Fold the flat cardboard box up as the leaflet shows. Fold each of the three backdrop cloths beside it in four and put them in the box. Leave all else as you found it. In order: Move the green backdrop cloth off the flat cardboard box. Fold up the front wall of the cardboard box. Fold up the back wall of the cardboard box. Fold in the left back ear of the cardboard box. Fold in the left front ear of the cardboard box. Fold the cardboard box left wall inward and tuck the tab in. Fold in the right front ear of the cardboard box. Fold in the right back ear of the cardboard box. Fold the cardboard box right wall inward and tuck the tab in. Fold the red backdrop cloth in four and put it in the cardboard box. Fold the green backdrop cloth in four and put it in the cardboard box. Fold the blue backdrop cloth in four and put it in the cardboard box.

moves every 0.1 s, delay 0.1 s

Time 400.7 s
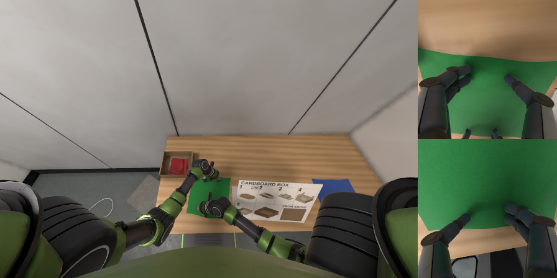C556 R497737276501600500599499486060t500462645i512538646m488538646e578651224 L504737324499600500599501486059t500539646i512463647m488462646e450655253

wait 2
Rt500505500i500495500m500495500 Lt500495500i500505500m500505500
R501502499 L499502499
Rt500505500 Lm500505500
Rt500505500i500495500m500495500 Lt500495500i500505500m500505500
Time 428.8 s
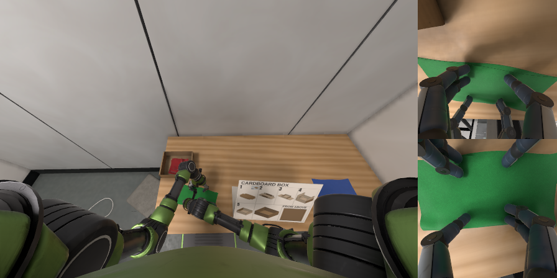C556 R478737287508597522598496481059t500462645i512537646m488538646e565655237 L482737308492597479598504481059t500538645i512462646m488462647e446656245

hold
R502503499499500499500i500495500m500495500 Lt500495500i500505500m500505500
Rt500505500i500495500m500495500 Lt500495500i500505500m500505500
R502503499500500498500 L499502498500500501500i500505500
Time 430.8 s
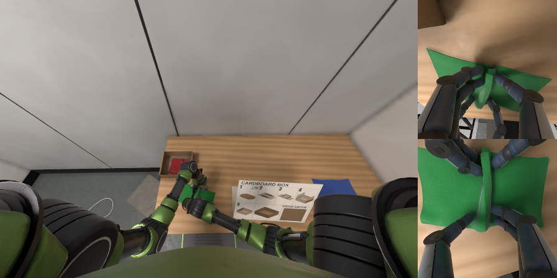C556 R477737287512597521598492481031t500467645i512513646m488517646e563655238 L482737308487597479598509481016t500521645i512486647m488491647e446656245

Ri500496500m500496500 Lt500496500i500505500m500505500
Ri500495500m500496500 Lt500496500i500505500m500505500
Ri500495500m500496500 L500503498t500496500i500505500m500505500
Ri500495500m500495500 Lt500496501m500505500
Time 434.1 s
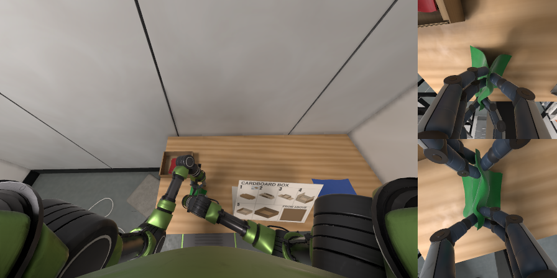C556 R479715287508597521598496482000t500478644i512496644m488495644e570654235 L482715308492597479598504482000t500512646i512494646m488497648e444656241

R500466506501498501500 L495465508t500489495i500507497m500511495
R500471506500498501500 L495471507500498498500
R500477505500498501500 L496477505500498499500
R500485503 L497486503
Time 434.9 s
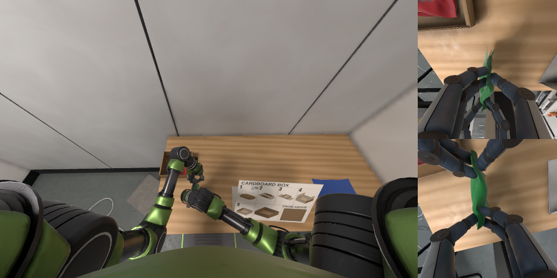C556 R479702290506597522599498485000t500478644i512496644m488495644e569654234 L480702311495597478599502485000t500512645i512494646m488497648e445656243

hold
hold
L500499499
L500499498
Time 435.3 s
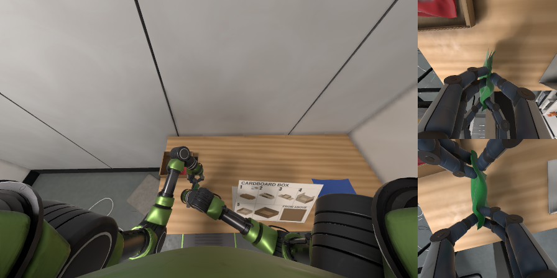C556 R479702290506597522599498485000t500478644i512496644m488495644e569654234 L480702311495597478599502485000t500512645i512494646m488497648e445656243

hold
hold
hold
hold
hold
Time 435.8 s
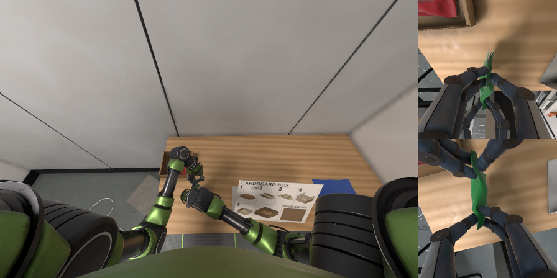C556 R479702290506597522599498485000t500478644i512496644m488495644e569654234 L480702311495597478599502485000t500512645i512494646m488497648e445656243

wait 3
R498496503500499501500 L498496503500499500500
R497491508500498501500 L496491508500498500500
R494485516500497501500 L492485516500497499500
R491482521501496501500 L489481522500496499500
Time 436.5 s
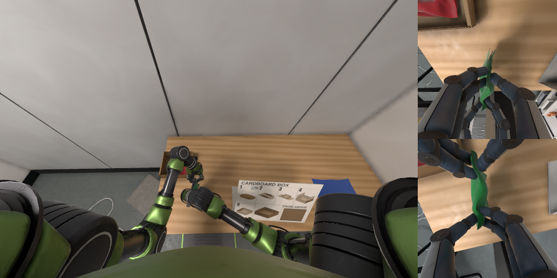C556 R479701291505598522599498486000t500478644i512496644m488495644e568655235 L479701313495597478599502486000t500512645i512494646m488497648e445656245

R489482527501496501500 L485482526500496499500
R488485530500496501500 L484485529500495499500
R487490531500496501500 L483490531500496499500
R486494532500496500500 L483494532500496500500
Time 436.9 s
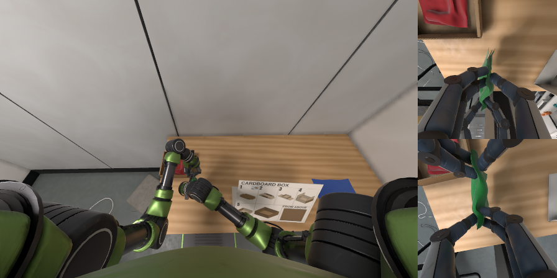C556 R476696299503597522599499490000t500478644i512496644m488495644e562655237 L475696320497597477600500490000t500512645i512494646m488497648e446655250

R486497533500496500500 L482497533500496500500
R485498533501496500500 L481499532500496501500
R485499533500496500500 L481499533500496501500
R485499533500496500500 L482499533501497500500
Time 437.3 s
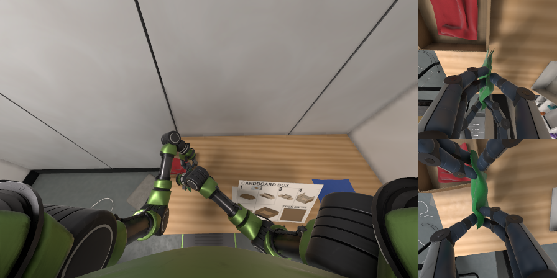C556 R471695311502597522600499495000t500478644i512496644m488495644e552656244 L469695332499597477600500496000t500512645i512494646m488497648e446653262

R485499534500497500500 L483499533501497500500
R486499534501497500500 L484499533501497500500
R488499535501497500500 L485499534500497500500
R490500535 L488499535
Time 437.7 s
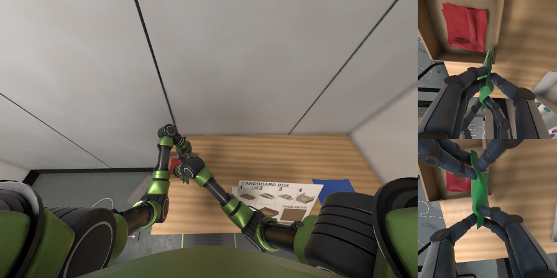C556 R466695322501597522600499499000t500478644i512496644m488495644e544655252 L463695343500597477600500499000t500512645i512494646m488497648e445651271

R494502536 L492502536
R498506535500499501500 L497505535501499501500
R502513531 L502513531
R506520525 L505520525t500486494i500508497m500513494
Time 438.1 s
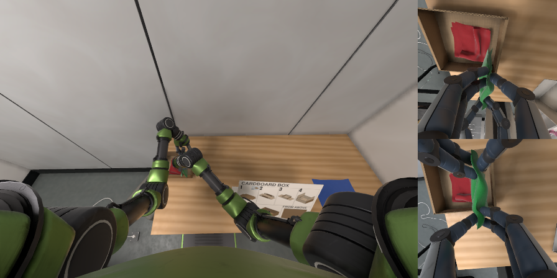C556 R464695332501597522600499500000t500478644i512496644m488495644e540653257 L460695353500597477600500501000t500512645i512494646m488497648e444647280

R507528516501500499500 L506528516501500499500t500484493i500510496m500515493
R507532508500500498500 L506532508501500498500t500482492i500511495m500517492
R505529502500500497500 L505530502501500497500t500480490i500513494m500518491
R504523500 L504524499501500497500t500478489i500514493m500520490
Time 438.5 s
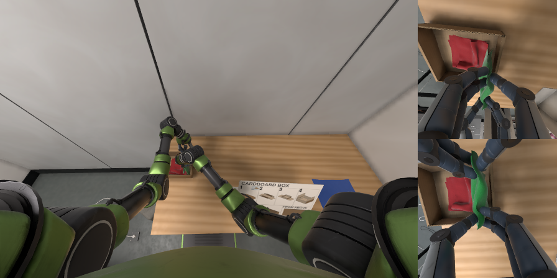C556 R465705339502598522600498501000t500478644i512496644m488495644e538652261 L462705360501597477600499501000t500512645i512494646m488497648e444644286

R502515499501500498500 L502515499t500477488i500515492m500520489
Lt500482492i500511495m500516492
L501502499t500489496i500506498m500511495
hold
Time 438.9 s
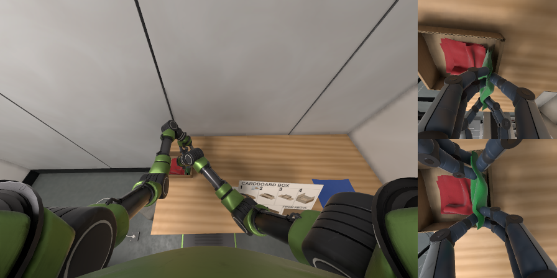C556 R466710339504597523600496501000t500478644i512496644m488495644e538652261 L463710360503597477600497501000t500512645i512495646m488497648e444644287

hold
Lt500488495i500506497
R501499499
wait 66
R499499499500500497500 L500499499500500497500
R498499499500500493500 L499499499500500495500
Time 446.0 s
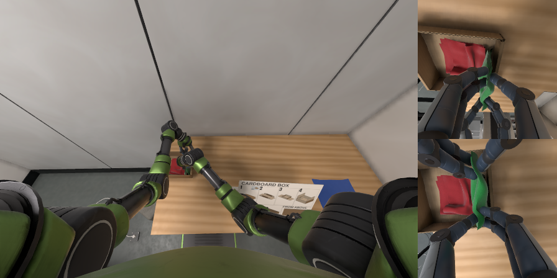C556 R466710339504597523600496501000t500478644i512496644m488495644e538652261 L463710360503597478600497501000t500512646i512494646m488497648e444644287

R496499499500500488500 L496499499500500491500
R494499499500500484500 L494500499500500489500
R490500499500500484500 L490502500500500488500
R486502499500500485500 L487503499500500490500
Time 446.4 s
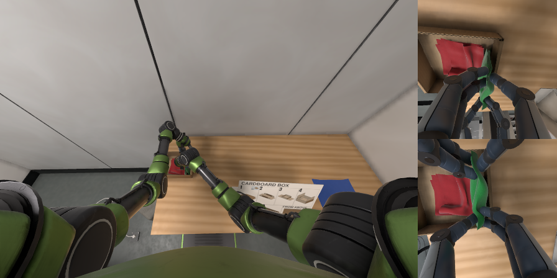C556 R465710339517596523598483501000t500478644i512496644m488495644e532650265 L461710360512597477599487501000t500512646i512494646m488497648e442643287

R485505499 L485506499500500493500
R484508499 L485510499500500497500
R485512498 L485513499
R485514498500500501500 L485514498500500501500
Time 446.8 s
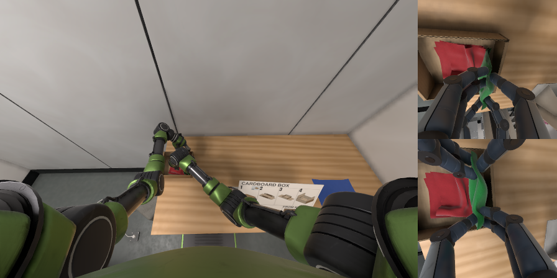C556 R460712339527594523596472501000t500478644i512496644m488495644e526647268 L457713360520595477598480501000t500512646i512494646m488497648e439642289

R485515499500500502500 L485514498500500502500
R485515499500500503500 L485514499
R485515499 L485515499500500503500
R485515499500500503500 L485515499
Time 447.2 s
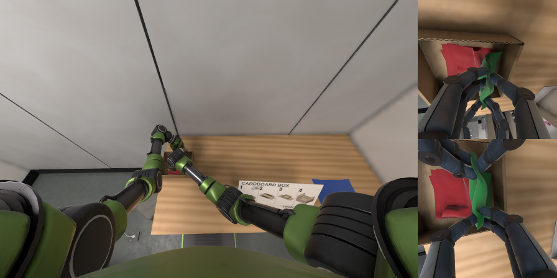C556 R455717339525594522596474501000t500478644i512496644m488495644e522645270 L452718360519596477598481501000t500512646i512494646m488497648e437640291

R485515499500500504500 L484514499501500504500
R485514499500500505500 L485513499501500504500
R486515499500500507500 L485513499501500506500
R486514499501500509500 L485514498500500507500
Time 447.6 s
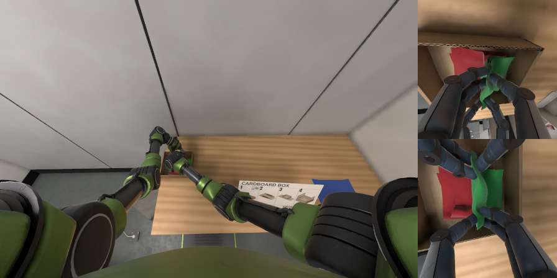C556 R450722339522595522597478501000t500478644i512496644m488495644e519642272 L447723360515596478599485501000t500512646i512494646m488497648e435639293

R486515499500500511500 L485514498500500508500
R486515499500500512500 L485514499500500509500
R486515499500500514500 L485513499500500510500
R486515499500500515500 L486513499500500511500
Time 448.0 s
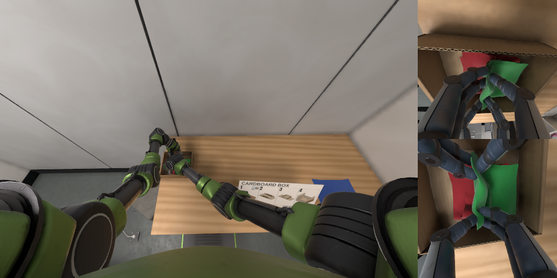C556 R445727339511597522599489501000t500478644i512496644m488495644e518642273 L441728360507597477600493501000t500512646i512494646m488497648e435637295

R489513499500500513500 L488511498500500510500
R492510499501500511500 L491509498500500508500
R495506499 L494505499
L498502499500500503500
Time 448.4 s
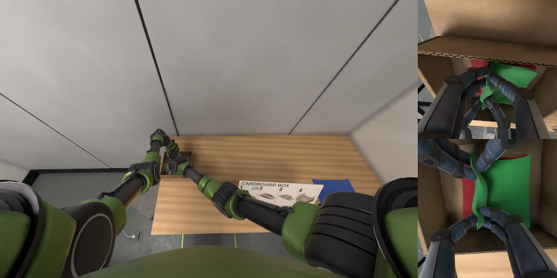C556 R440732339497597522600503501000t500478644i512496644m488495644e519642274 L437732360497597477600504501000t500512646i512494646m488497648e435636297

R500500499500500502500
hold
R501499499 L501498499
hold
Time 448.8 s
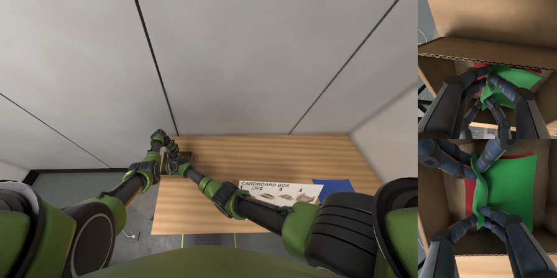C556 R440732339495597523600505501000t500478644i512496644m488495644e519642274 L436732360495597477600505501000t500512646i512494646m488497648e435636297

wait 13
Ri500499499m500500499 Lt500490496i500505498m500509495
Rt500505500i500507501m500508501 Lt500496498i500500499m500501497
Rt500505502i500516502m500517502 Lt500502499i500493500m500492498
Ri500518502m500518502 Lt500505500i500492501m500489499
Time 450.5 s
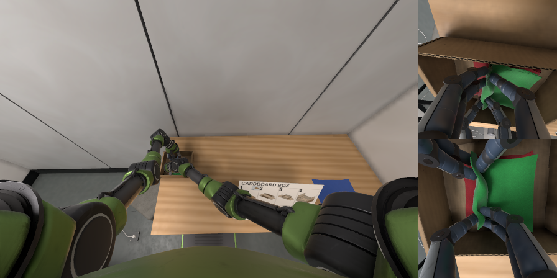C556 R440732339495597522600505501001t500481644i512499645m488499644e519642274 L436732360495597477600505501000t500511645i512493646m488495647e435636297

Rt500502502m500514502 Li500492501m500489500
Li500496501m500493501
Rt500501500 Lm500498500
Rm500501500
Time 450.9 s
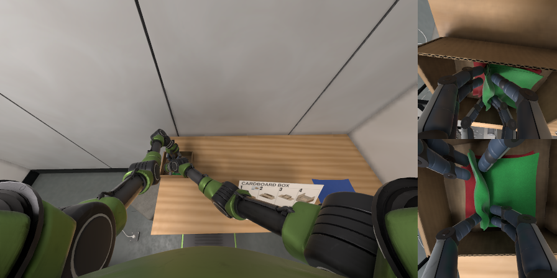C556 R440732339495597522600505501014t500484646i512515647m488515647e519642274 L436732360495597477600505501014t500516645i512485647m488485647e435636297

R498499498500500502500 L499499499500500502500
R494499498500500506500 L497498499500500506500
R491499499500500509500 L495498499500500509500
R489498499500500511500 L493498498500500512500
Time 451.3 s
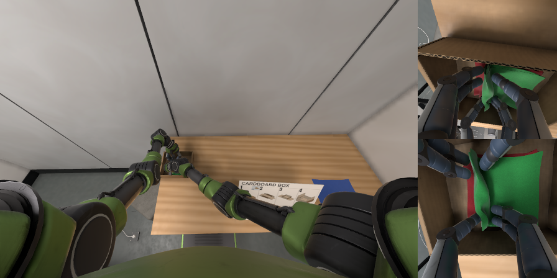C556 R438732339490597522600510501014t500484646i512515647m488515647e519642274 L435732360490597477599510501014t500516645i512485647m488485646e436637296

R489498499500500512500 L492498498500500512500
R488498499500500513500 L492498498500500513500
R488498499500500513500 L492498499500500513500
R488497499500500513500 L493498499500500513500
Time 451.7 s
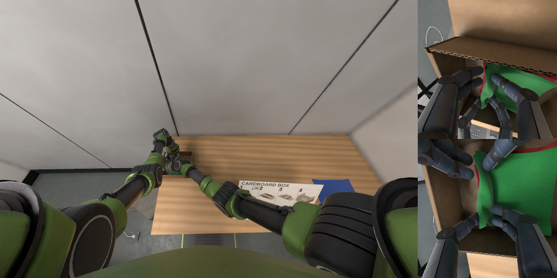C556 R433732339477595522597523501014t500484646i512515647m488515647e519642274 L432732360477594477597524501014t500516645i512485647m488485646e438638294

R491495499500500510500 L494495499501500510500
R495491499500500505500 L497492499501500505500
R500486499501500499500 L501486499500501499500
R504480498501500495500 L505481500500501494500
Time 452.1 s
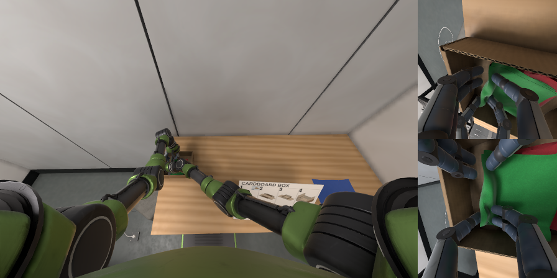C556 R431730339470593522595530501014t500484646i512515647m488515647e520642274 L430730360470593477595531501014t500516645i512485647m488485646e439640292

R507477497500500492500 L508477500500500491500
R509475497499500490500 L510475501501500490500
R512475497499500488500 L511475501501500489500
R513476497498500487500 L512476501502500488500
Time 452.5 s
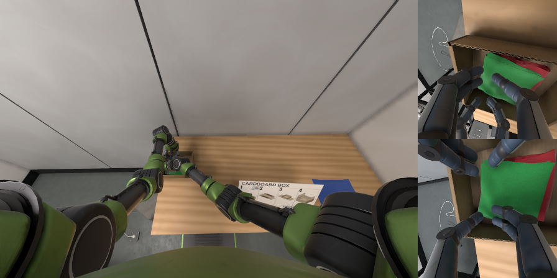C556 R433723338480596521598521501014t500484646i512515647m488515647e523645271 L433722360480595478598521501014t500516645i512485647m488485646e438641290

R513478498498500488500 L512478502502500488500
R512482498498500489500 L511482501502500490500
R510487498498500492500 L508487501502500493500
L505493500501500496500
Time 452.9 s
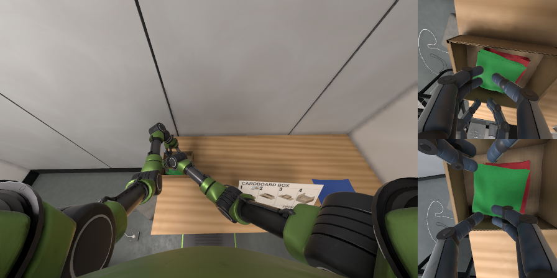C556 R437717337491598520600509501014t500484646i512515647m488515647e523645270 L437717361490598480599510501014t500516645i512485647m488485646e438642289

hold
L502498499
hold
hold
hold
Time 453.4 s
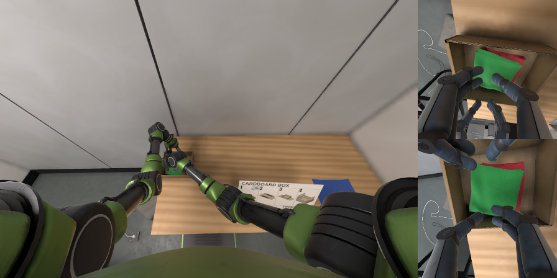C556 R438716337493598519600507501014t500484646i512515647m488515647e523645270 L437716361493598480600507501014t500516645i512485647m488485646e437642288

hold
hold
R501499498
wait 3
R501498499 L501498499
R501493499e500494501 L501493499e500494502
R501485499e499486501 L501485499e500485502
R501476499e500478501 L501476499e500477502
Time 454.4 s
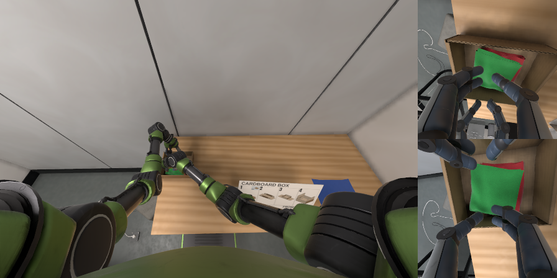C556 R438716337493598519600507501014t500484646i512515647m488515647e523645270 L437716361493598481600507501014t500516645i512485647m488485646e437643288

R501471499e500473501 L501471498e500473501
R502470499e500472501 L501470498e500471501
R502474499e499472501 L501474498e500471503
R501483499e499480501 L501483499e499479503
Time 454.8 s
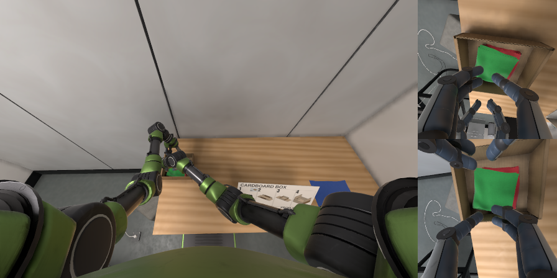C556 R438715337493598519600507501014t500484646i512515647m488515647e523645270 L437715361493598481600507501014t500516645i512485647m488485646e437643288

hold
hold
hold
hold
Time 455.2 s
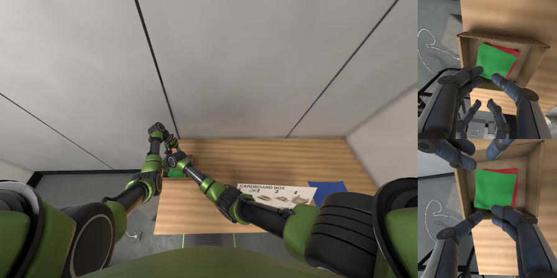C556 R438716337493598519600507501014t500484646i512515647m488515647e523645270 L437716361493598480600507501014t500516645i512485647m488485646e437643288

hold
R510498500t500497500i500502500m500503500 Lt500502500i500497500m500497500
R519498501499500499500t500489500i500511500m500511500 Lt500511500i500489500m500489500
R532497503498500498500t500481500i500519500m500519500 Lt500519500i500481500m500481500
R542496505497500498500t500480500i500520500m500520500 Lt500520500i500480500m500480500
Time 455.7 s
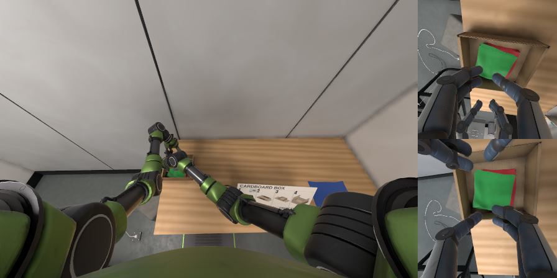C556 R441716337494598518600506501026t500478646i512520647m488520647e526646269 L438716361493598480600507501026t500522646i512479647m488480646e438643288

R548496507496500498500
R551497509496500498500 L501498498
R551498511495499497500 L499498490502500499500
R551498512495499497500 L497497479504501498500
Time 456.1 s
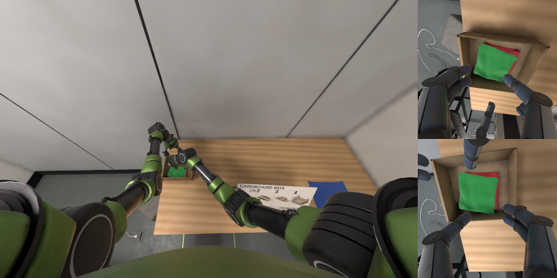C556 R454715339496599515600504501058t500462646i512536647m488537647e532649267 L437716361493598480600507501058t500538646i512463647m488463646e437643288

R551498514494499497500i500501500 L496497465506501498500
R550498515494498498500 L498497453507501497500
R550498516494498498500 L501497445507500497500
R550498516495498498500 L505497441507500497500
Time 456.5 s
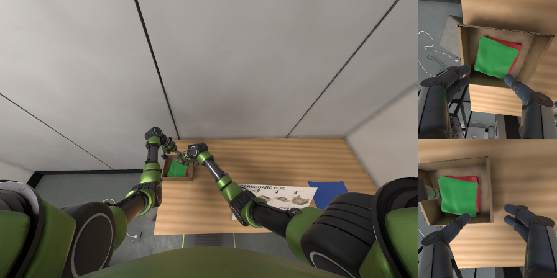C556 R472715345498600508600502502060t500461646i512538647m488537647e538650269 L436715350496599487600504501059t500539645i512462647m488463646e439651270

R551498515495499498500 L509498441507500497500
R551499514496499499500 L511498441506500498500
R552499512 L513498442505500498500
R552500511 L514498443504500498500
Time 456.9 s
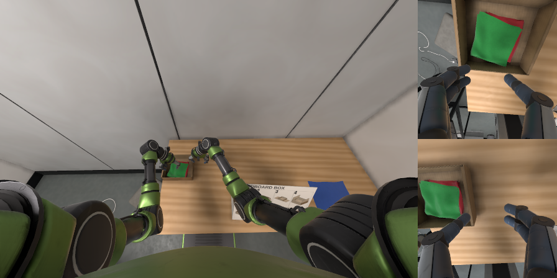C556 R488714350499600503600501504060t500461646i512538647m488537647e542650271 L439715332499600495600501501059t500539645i512462647m488463646e443655248

R552499509499500499500 L515498443
R551499509499500499500 L517498444502501499500
R551499508 L520498445
R550500507 L523498447501501500500
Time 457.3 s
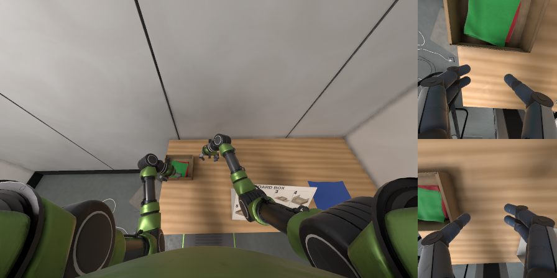C556 R504714353500600501600500504060t500461646i512538647m488537647e547651271 L443714315500600499600500501059t500539645i512462647m488463646e448655229

R544500506499500500500 L526498448501501500500
R535499504 L529498449
R522499502 L531498450500501500500
L533498452500502500500
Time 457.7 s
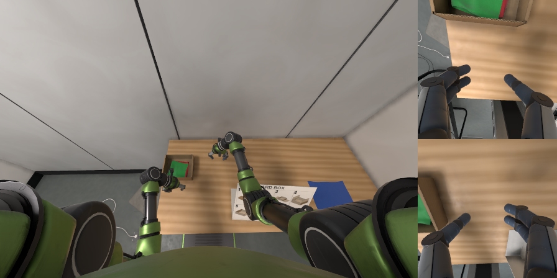C556 R518714356499600500600501504060t500461646i512538647m488537647e550651271 L452714298500600500600500500059t500539645i512462647m488463646e449651211

L534498453
L535498454
L537499455501501499500
L538499456
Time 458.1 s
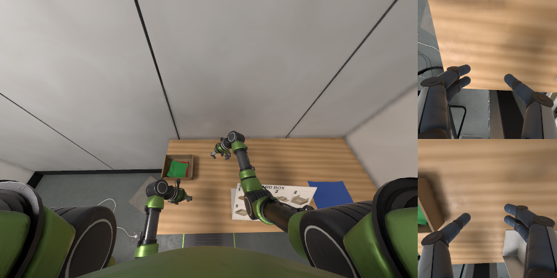C556 R520714356500600500600500504060t500461646i512538647m488537647e550651271 L463713284499600500600501498059t500539645i512462647m488463646e442645197

L540499458
L541499460
L543500462
L544500464
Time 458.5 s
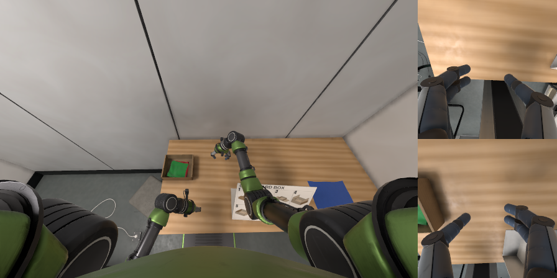C556 R520714356500600500600500504060t500461646i512538647m488537647e550651272 L474713272499600500600501497059t500539645i512462647m488463646e426641194

L547500466500500499500
L548499468
L544499472
L536499477
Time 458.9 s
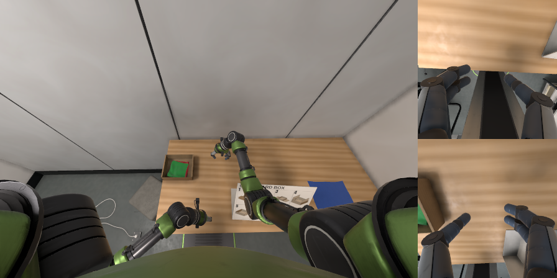C556 R520714356500600500600500504060t500461646i512538647m488537647e551651272 L491713260499600501600501497060t500539645i512462647m488463646e403642216

L523499484
hold
hold
hold
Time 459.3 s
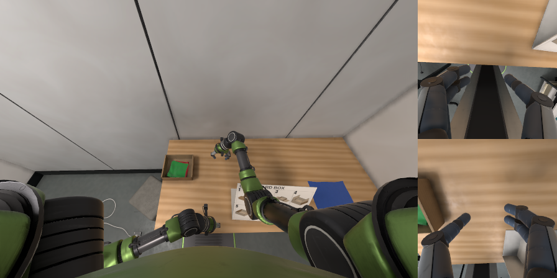C556 R519714356500600500600500504060t500461646i512538647m488537647e550651271 L498713256500600500600500497060t500539645i512462647m488463646e401643223

hold
hold
hold
hold
L500501500
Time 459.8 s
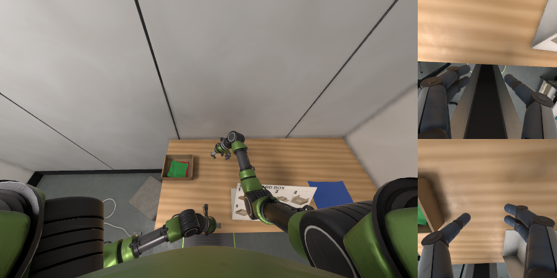C556 R520714356500600500600500504060t500461646i512538647m488537647e551651271 L498713256500600500600500497060t500539645i512462647m488463646e402644223

hold
hold
hold
hold
B500497500
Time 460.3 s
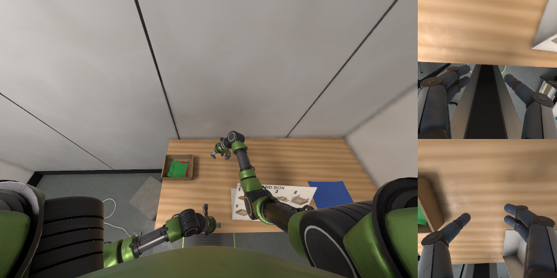C556 R520714356500600500600500504060t500461646i512538647m488537647e551651271 L498713256500600500600500497060t500539645i512462647m488463646e402644223

B500492500
B500486500
B500479500
B500473500
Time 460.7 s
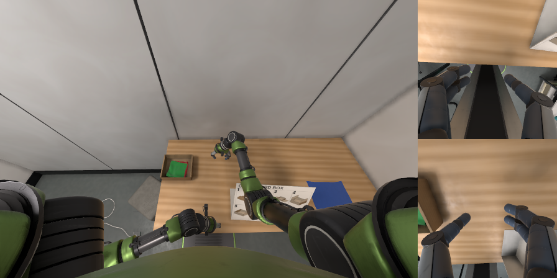C556 R520714356500600500600500504060t500461646i512538647m488537647e554651271 L499713256500600500600500497060t500539645i512462647m488463646e405644223

B500468500
B500463500
B500458501
B500453501
